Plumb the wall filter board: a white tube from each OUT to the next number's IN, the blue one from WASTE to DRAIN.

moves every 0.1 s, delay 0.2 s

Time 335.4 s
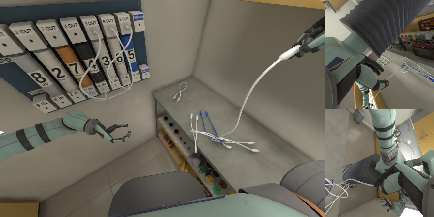C549 R576526313479596518473512405000t508541600i516536601m505538552e620508270 L464604308587515547457480588025t513480605i517442606m503442605e374568254 E492548

R507489498509504501500
R506488497508504501500i502488493
R505487497508504501500
R505487497508503501500
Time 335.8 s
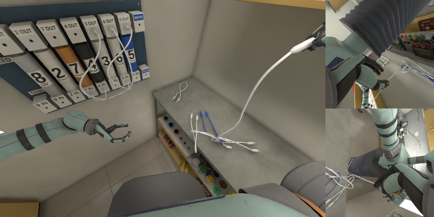C549 R580522314479592533466525409000t508542600i516534600m505539551e623511266 L464604308587515547457480588025t513480605i517442606m503442605e374568254 E492548

R504486497507503501500
R503485497506503501500
R502484496506503501500
R502485496507504501500
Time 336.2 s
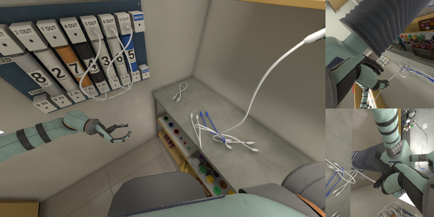C549 R582517313480587545461535415000t508542600i516533600m505539552e624512264 L464604308587515547457480588025t513480605i517442606m503442605e374568254 E492548

R502485496507504501500
R503485496507503501500
R503484496507503501500
R502486497506503501500
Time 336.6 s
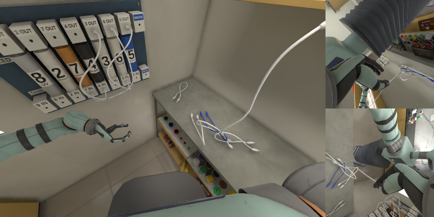C549 R584511313482582555456543421000t508542600i516532600m505539552e625512262 L464604308587515547457480588025t513480605i517442606m503442605e374568254 E492548

R502488497505502500500
R501491498503501500500
R500495498
R500497498501501500500
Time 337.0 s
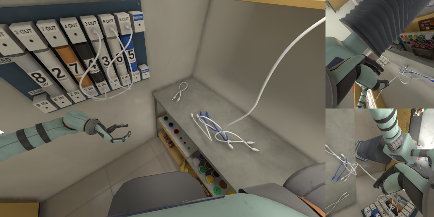C549 R585505312484576563452550427000t508542600i516532600m505539552e625511261 L463604308587515547457480588025t513480605i517442606m503442605e374568254 E492548

R500497498
hold
hold
hold
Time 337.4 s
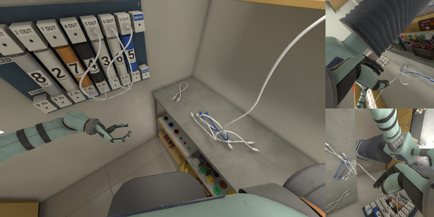C549 R585504312484575564452551429000t508542600i516532600m505539552e625511261 L464604308587515547457480588025t513480605i517442606m503442605e374568254 E492548

hold
hold
hold
R500494499502504501500
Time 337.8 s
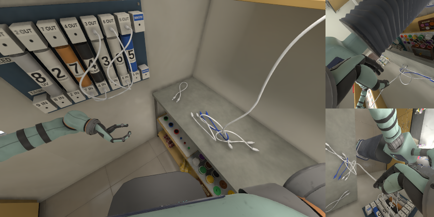C549 R585504312484575564452551429000t508542600i516532600m505539552e625511261 L464604308587515547457480588025t513480605i517442606m503442605e374568254 E492548

R500490499503508501500
R500489498504509501500
R500490498504509500500t507512494
R500490498503510500500t504489505i498512506m500498510
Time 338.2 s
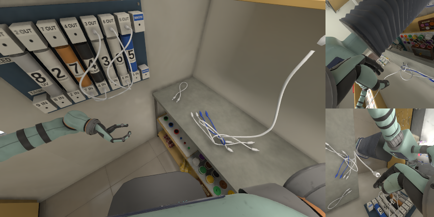C549 R585502312488574567447552433000t509544599i516532599m505538552e625511261 L464604308587515547457480588025t513480605i517442606m503442605e374568254 E492548

R500490499503510500500t504492506i498510506
R500489499504509501500
R500489498504509501500t506496503
R500490498503509500500t506499501i499500500m500501499
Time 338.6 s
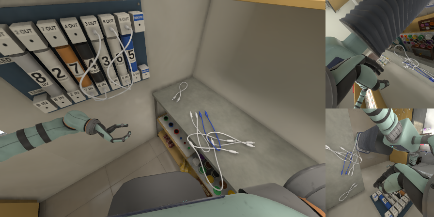C549 R586498313498570571438555444000t507541601i515537603m506536559e624510261 L464604308587515547457480588025t513480605i517442606m503442605e374568254 E492548

R500490498503508500500m500500498
R500494498502505500500i501500500m500500498
Rt505499500m500500498
Rm500500498
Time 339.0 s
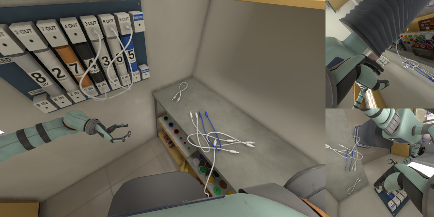C549 R586494313507566575431557456000t507540603i515538604m505537561e624508261 L464604308587515547457480588025t513480605i517442606m503442605e374568254 E492548

Rm500500498
R500498498t504498501
Rt504498501i501502501
hold
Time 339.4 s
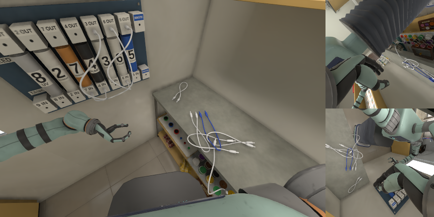C549 R586493313508566575430557457000t507540602i516537603m505536558e624508261 L464605308587515547457480588025t513480605i517442606m503442605e374568254 E492548

hold
Rt503497501i500503501
Ri500504501m500500501
Ri500503501
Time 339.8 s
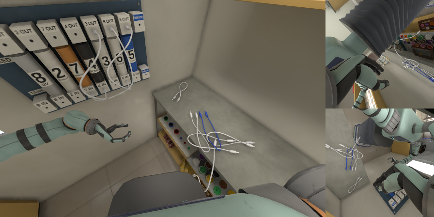C549 R586493312508566575430557457000t508540602i517537604m505536558e624508261 L464604308587515547457480588025t513480605i517442606m503442605e374568254 E492548

Rt503499500i501502501
Rt502499500m500500499
Ri501502501
Rt502498501
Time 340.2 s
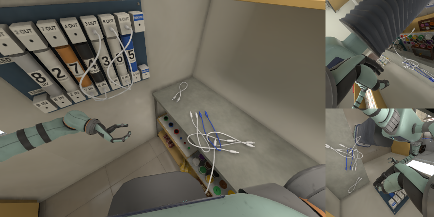C549 R586493312508566575430557457000t508540602i517537604m505536559e624508261 L464605308587515547457480588025t513480605i517442606m503442605e374568254 E492548

hold
hold
hold
hold
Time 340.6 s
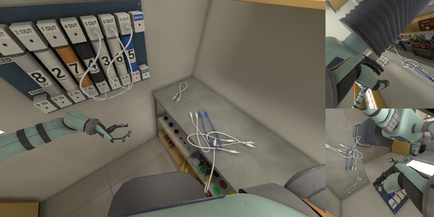C549 R586493312508566575430557457000t508540601i518538604m505536558e624508261 L464604308587515547457480588025t513480605i517442606m503442605e374568254 E492548

Ri500502501
hold
hold
Rt501497501i500503501m500500501
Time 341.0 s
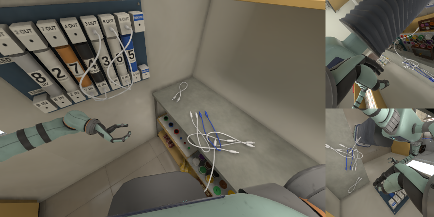C549 R586493312508566575430557457000t508540601i518538604m505536558e624508261 L464604308587515547457480588025t513480605i517442606m503442605e374568254 E492548

Ri501503501
hold
hold
Rt502499500
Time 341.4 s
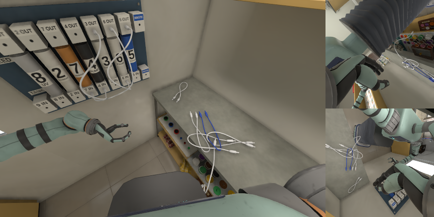C549 R586493312508566575430557457000t508539601i517538604m505536558e624508261 L464605308587515547457480588025t513480605i517442606m503442605e374568254 E492548

hold
Ri501502501
Ri500502501m500500499
hold
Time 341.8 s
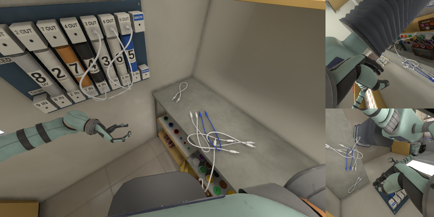C549 R586493312508566575430557457000t508539601i518537604m505536558e624508261 L464604308587515547457480588025t513480605i517442606m503442605e374568254 E492548

hold
hold
hold
hold
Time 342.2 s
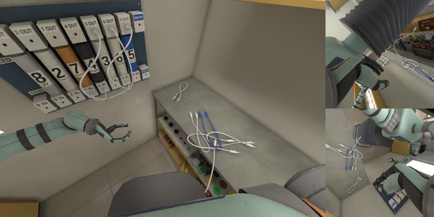C549 R586493312508566575430557457000t508539601i518538604m505536558e624508261 L464605308587515547457480588025t513480605i517442606m503442605e374568254 E492548

hold
hold
hold
hold
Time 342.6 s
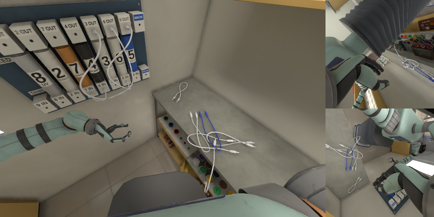C549 R586493312508566575430557457000t508539601i518538604m505536558e624508261 L464604308587515547457480588025t513480605i517442606m503442605e374568254 E492548

hold
Ri501502501
Rt501499501
hold
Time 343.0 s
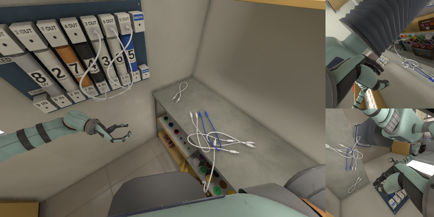C549 R586493312508566575430557457000t508539601i518538604m505536558e624508261 L464604308587515547457480588025t513480605i517442606m503442605e374568254 E492548

hold
hold
hold
Ri500501500
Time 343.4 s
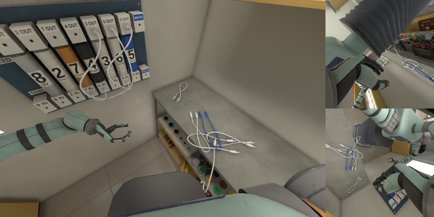C549 R586493312508566575430557457000t508539601i518538604m505536558e624508261 L464604308587515547457480588025t513480605i517442606m503442605e374568254 E492548

hold
Rt502499501
hold
hold
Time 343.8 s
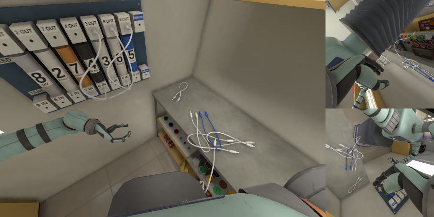C549 R586493312508566575430557457000t508539601i518538604m505536558e624508261 L464604308587515547457480588025t513480605i517442606m503442605e374568254 E492548

Ri500501501
hold
hold
hold
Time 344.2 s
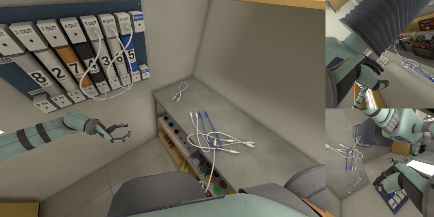C549 R586493312508566575430557457000t509539602i518539604m505536558e624508261 L464605308587515547457480588025t513480605i517442606m503442605e374568254 E492548

hold
hold
hold
hold
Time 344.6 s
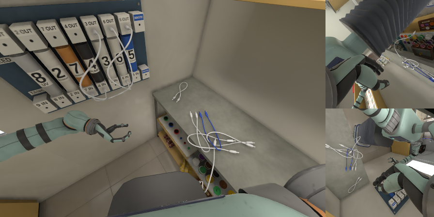C549 R586493312508566575430557457000t509539602i518539604m505536558e624508261 L464604308587515547457480588025t513480605i517442606m503442605e374568254 E492548

hold
hold
hold
hold
hold
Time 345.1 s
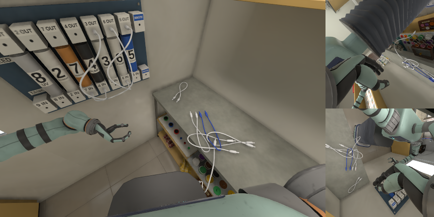C549 R586493312508566575430557457000t509539602i518539604m505536558e624508261 L464604308587515547457480588025t513480605i517442606m503442605e374568254 E492548

hold
hold
hold
hold
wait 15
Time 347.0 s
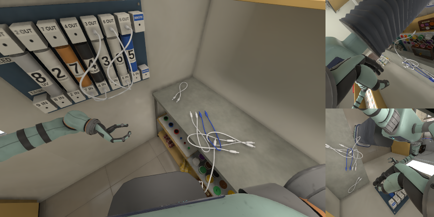C549 R586493312508566575430557457000t509539602i518539604m505536558e624508261 L464604308587515547457480588025t513480605i517442606m503442605e374568254 E492548

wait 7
Ri499500500
hold
Ri500501500
Rt502498501
Ri500502501m500500501
hold
Rm500500502
hold
hold
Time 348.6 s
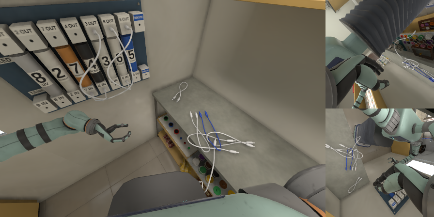C549 R586493312508566575430557457000t508538602i517539604m505536558e624508261 L464604308587515547457480588025t513480605i517442606m503442605e374568254 E492548

Rt502499500
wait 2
Ri501501500
Rt502500500m500500499
B499504500
Rm500500498 B498515500
B496528500
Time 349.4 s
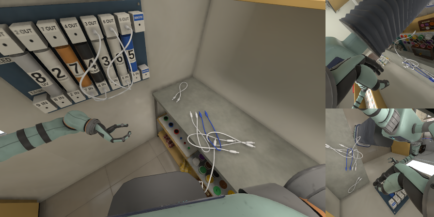C549 R586493312508566575430557457000t508538602i518537604m505536559e623508261 L463604308587515547457480588025t513480605i517442606m503442605e373568254 E492548

B494535500
B494531500
B497518500
B495506494
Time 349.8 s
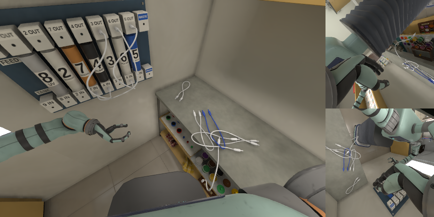C550 R585494312508566575430557457000t508538602i518537604m505536558e621508260 L462604308587515547457480588025t513480605i517442606m503442605e371568252 E492548

B487502481
B476503465
B467506451
B459509440
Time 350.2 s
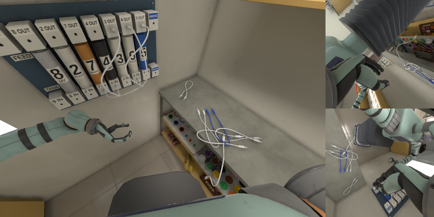C550 R588493313509566574430557457000t508538602i518537604m505536558e627509259 L466605308587515546456481588025t513480605i517442606m503442605e377568253 E492548

B455511435
B455511435
B458510439
B465508448
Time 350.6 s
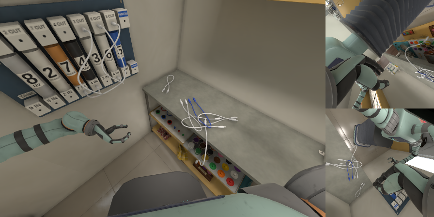C549 R586493311508565575430557458000t508538602i518537604m505536558e622508260 L463604307587515547457480588025t513480605i517442606m503442605e372568253 E492548

B474506461
B485503477
hold
hold
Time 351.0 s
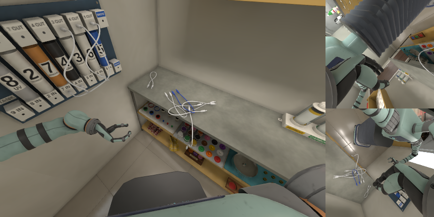C549 R586493313508565575430557458000t508538602i518537604m505536558e623508263 L463604309587515547457480588025t513480605i517442606m503442605e374568256 E492548

Rt501500500
hold
hold
hold
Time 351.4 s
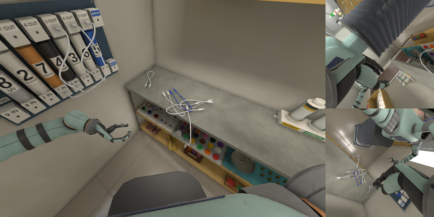C549 R586493313508566575430557457000t508538602i518537604m505536558e624508260 L464605308587515547456480588025t513480605i517442606m503442605e374568254 E492548

hold
Rt502500500
hold
hold
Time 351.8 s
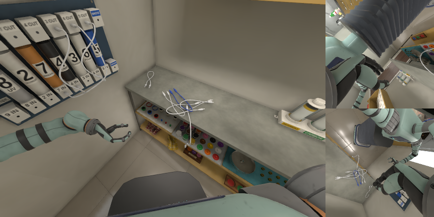C549 R586493312508566575430557457000t508538602i518537604m505536558e624508261 L463604308587515547456480588025t513480605i517442606m503442605e374568254 E492548

R495520504498491496500t502499501
R490542507495481493500t501492502i500508503m500500502
R489549509494478492500t501484502i499518504m500500504
R489549510495479491500t501480501i499523503m500500505
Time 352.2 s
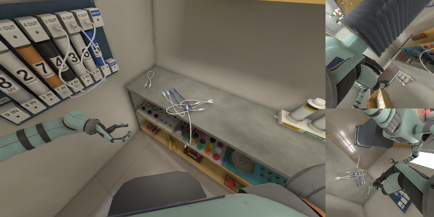C549 R585497313506567574434559453000t508538602i518538604m505536558e625510261 L464605308587515547457480588025t513480605i517442606m503442605e374568254 E492548

R489549509495479491500t502486501i499518501
R488548509494478492500i499511499
R488548510494478492500i499504498
R488548510494479491500t501500500i498502498
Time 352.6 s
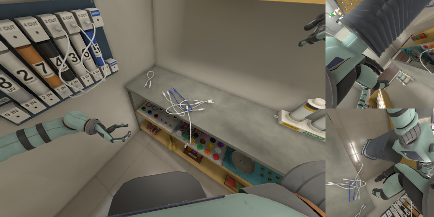C549 R580520318492573568462561430013t509520603i517556608m505536562e626515261 L463604308587515547457480588025t513480605i517442606m503442605e374568254 E492548

R488548510494479491500t501500500
R488548510495478492500i498500499e493495516
R489548510495479492500t501500500e490494520
R489548510495479492500i499500500e488495525
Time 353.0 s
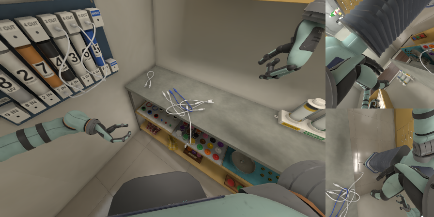C549 R574543323481581556496556417017t511518604i515560606m505536563e625515267 L464604308587515547456480588025t513480605i517442606m503442605e374568254 E492548

R488548510495479492500t502501501i499500500e485496529
R487548511495479491500t501501501
R487548511495479491500
R488548511495478492500
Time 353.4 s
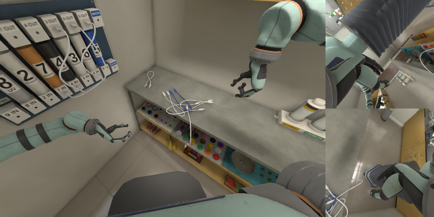C549 R569566328476588541530547417017t512518604i514560605m505536563e620513277 L464605308587515547456480588025t513480605i517442606m503442605e374568254 E492548

R488548511496478492500
R487548511496479492500
R487548512496479492500
R487548512496479491500
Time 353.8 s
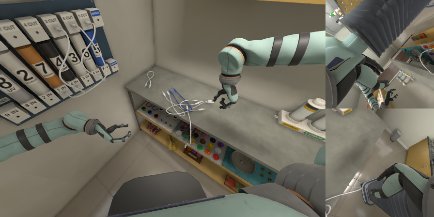C549 R563589332477594525562534430016t513519605i513560605m505536563e609515294 L464605308587515547456480588025t513480605i517442606m503442605e374568254 E492548

R487548512496479491500
R487548512496479492500e458523530
R487548512496479492500e455527527
R487547512496479491500e457533523
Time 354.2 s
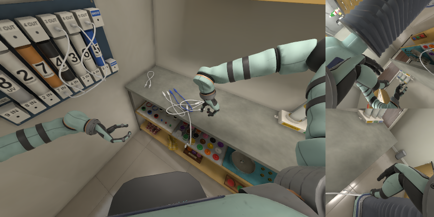C549 R557612337484598510586519452016t513519605i513560605m505536563e594524310 L464605308587515547456480588025t513480605i517442606m503442605e374568254 E492548

R488543510496481492500
R490536509497483494500
R493524507499488496500
R496513504500494498500
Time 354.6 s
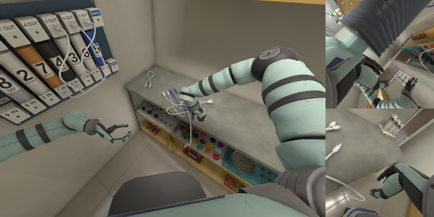C549 R552634341495600497598504480016t513519605i513560605m505536563e575538319 L464605308587515547456480588025t513480605i517442606m503442605e374568253 E492548

R499505501501497499500
hold
R501499500
hold
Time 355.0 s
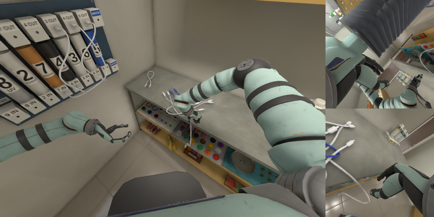C549 R550642343500600495600499493016t513519605i513560605m505536563e569544321 L464605308587515547456480588025t513480605i517442606m503442605e374568253 E492548

R500498500500500500500
R500498500
hold
hold
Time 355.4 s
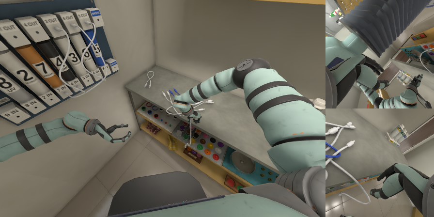C549 R550642343500600495600499493016t513519605i513560605m505536563e568544321 L464605308587515547456480588025t513480605i517442606m503442605e374568253 E492548

hold
R502499499
hold
hold
R501498499
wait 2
R501513498
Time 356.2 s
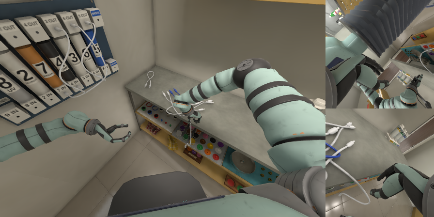C549 R550642343500600495600499493016t513519605i513560605m505536563e569544321 L464605308587515547456480588025t513480605i517442606m503442605e374568253 E492548

R501527498
R501530498
R501528497
R501522497
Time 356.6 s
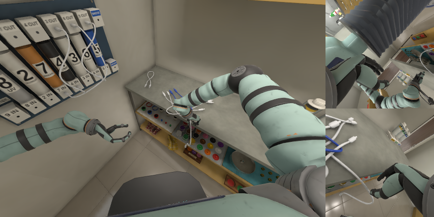C549 R550650343501600495600499493016t513519605i513560605m505536563e567549321 L464605308587515547456480588025t513480605i517442606m503442605e374568254 E492548

R501517498
R501514498
R501513498
R501507499
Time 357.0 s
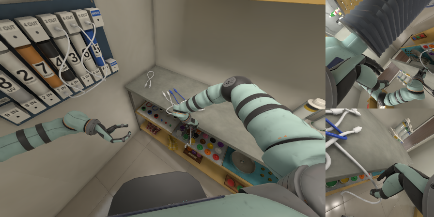C549 R550660342500600495600499493016t513519605i513560605m506536563e565558321 L464605308587515547456480588025t513480605i517442606m503442605e374568253 E492548

hold
hold
Rt500504500i499498500
Rt500506500i499495500
Rt500506500i500495500
